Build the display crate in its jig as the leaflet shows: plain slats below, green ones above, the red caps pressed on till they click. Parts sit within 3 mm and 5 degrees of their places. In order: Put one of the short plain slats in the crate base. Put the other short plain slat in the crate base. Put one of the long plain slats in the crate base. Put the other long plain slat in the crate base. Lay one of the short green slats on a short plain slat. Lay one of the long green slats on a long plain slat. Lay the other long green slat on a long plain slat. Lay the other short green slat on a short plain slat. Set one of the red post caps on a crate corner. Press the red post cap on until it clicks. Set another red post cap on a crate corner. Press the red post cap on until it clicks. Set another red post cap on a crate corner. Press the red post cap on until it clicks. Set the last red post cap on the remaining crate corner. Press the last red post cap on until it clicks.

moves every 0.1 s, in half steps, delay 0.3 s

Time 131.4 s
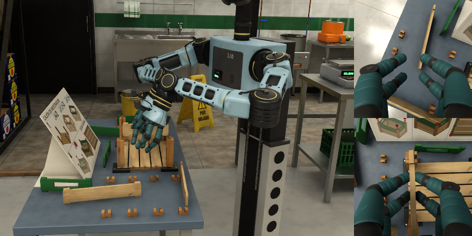C518 R464623604451587498492498600001t519491628i519508629m481509629r481491629e466580677 L473616543456587477454500589021t519519631i519482631m481482631r481518631e564575518

R500578504e506518499
R502586504t500523487i500463469r500538468
R502590504
R502586504
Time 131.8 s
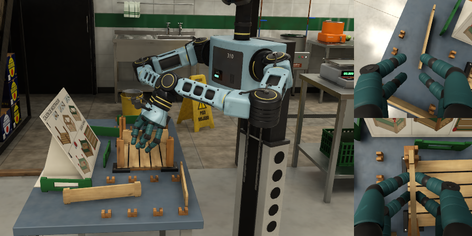C518 R464632604451587499493496600001t519491628i519508629m481508629r481491629e467581677 L473616543456587477454500589021t519519631i519482631m481482631r481518631e564575518

R502576504
R502558504
R500538504
R502522504
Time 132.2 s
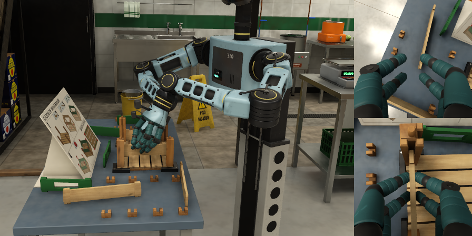C518 R464647604451587500493496600001t519491628i519508629m481508629r481491629e469586676 L473616543456587477454500589021t519519631i519482631m481482631r481518631e564575518

R500510504t500518491i500470479m500469478r500531478
Rt500506497i500489494m500488494r500512494
Rt500499500i500501500m500501500r500499500
Rt500497500i500503500m500503500r500497500
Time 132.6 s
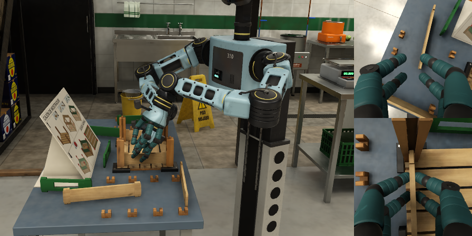C518 R465653604451587499493497600001t519491628i519508629m481508629r481491629e470587676 L473616543456587477454500589021t519519631i519482631m481482631r481518631e564575518

Rt500497500i500503500m500503500r500497500
hold
Rt500499500
Rm500501500
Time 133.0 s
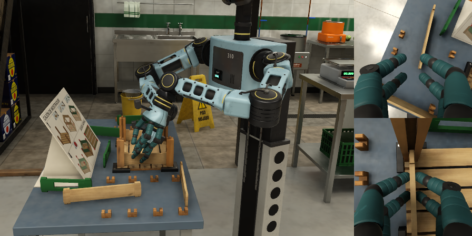C518 R464653604452587499493497600006t519488629i519510629m481511629r481488630e470588676 L473616543456587477454500589021t519519631i519482631m481482631r481518631e564575518

Rt500501500
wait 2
Rt500496501i500506501m500505501r500495501
Rt500493502i500507501m500506501r500494501
Rt500493502i500507501m500507501r500494501
Ri500505501m500505501r500496501
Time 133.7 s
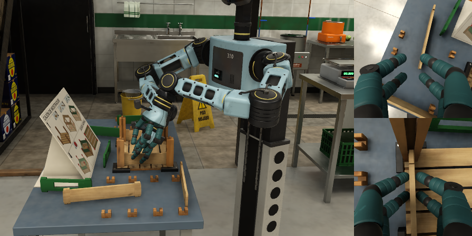C518 R464653604452588499493497600009t519487629i519512629m481513629r481487629e470588676 L473616543456587477454500589021t519519631i519482631m481482631r481518631e564575518

Ri500503501r500497501
hold
hold
R504488500500494502500 L507498491
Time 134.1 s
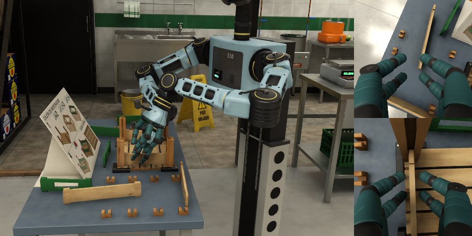C518 R464653604452588499493497600023t519480631i519519630m481520631r481481631e470588676 L473616543456587477454500589021t519519631i519482631m481482631r481518631e564575518

R506474497500488502500 L516498476
R509450493498478500500 L529498449
R513428489498468500500 L540498423
R518410484498460500500 L548500406
R520402482500456500500 L552500404
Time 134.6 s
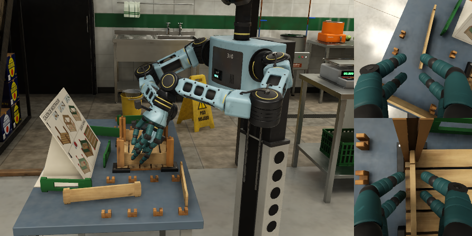C518 R465651604451587497489497599024t519480631i519520631m481520631r481480631e469586677 L474616541456587477454500589021t519519631i519482631m481482631r481518631e567574517

R524402477500454500500 L544500421
R527410471500452500500i500499500r500501500 L532498442
R534426462498452500500t500504499i500493498m500493498r500508498 L519498468
R541442453498452500500t500500501i500499500m500500501r500501500
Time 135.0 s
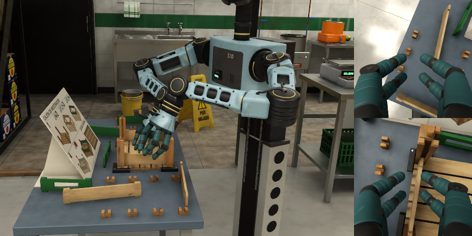C518 R468637601453587486467498594024t519480631i519520631m481520631r481480631e466579680 L482616526456587477454500589021t519519631i519482631m481482631r481518631e580572513

R552462442498452500500t500506498i500491497m500491497r500510497
R561478431498452500500t500500501i500502501m500502501r500498501
R566490425498452500500
R570494420498452498500
